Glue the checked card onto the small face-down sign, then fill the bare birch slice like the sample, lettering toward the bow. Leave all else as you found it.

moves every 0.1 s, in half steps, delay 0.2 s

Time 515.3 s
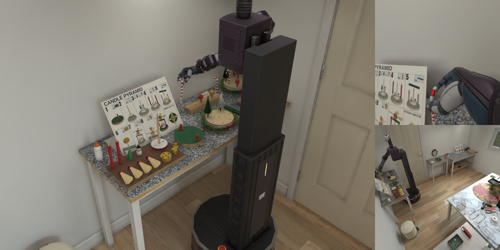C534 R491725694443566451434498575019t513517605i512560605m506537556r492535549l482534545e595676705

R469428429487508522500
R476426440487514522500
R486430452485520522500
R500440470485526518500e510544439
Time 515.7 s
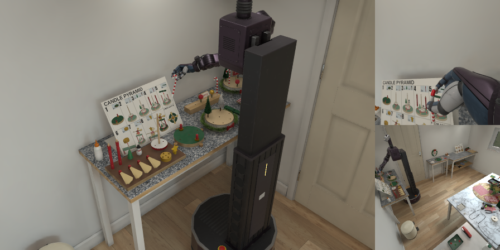C534 R484710679432552448437495578019t513517605i512560605m506537556r492535549l482534545e594684698

R514454488488530516500e519540438
R527472506490534511500e529534437
R540490520491538505500e537530434
R555506528494538501500e547522436
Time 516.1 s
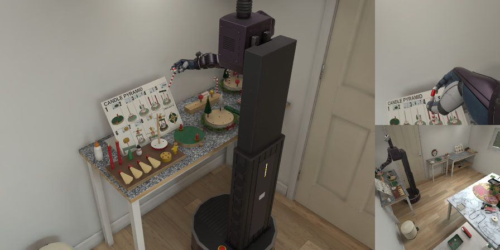C534 R484699675418539458453496588019t513517605i512560605m506537556r492535549l482534545e596693686

R564520531494538497500e553516439
R575532530495538491500e558510443
R579540531496536487500e560502446
R583546528498534486500e561496450
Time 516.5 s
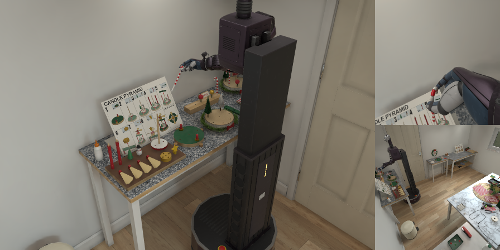C534 R496700682410538479477500597019t513517605i512560605m506537556r492535549l482534545e605697674

R588550524498532484500e563490452
R590556520497530481500e563484456
R591556517497528481500e558480458
R591554511499526480500e556478461
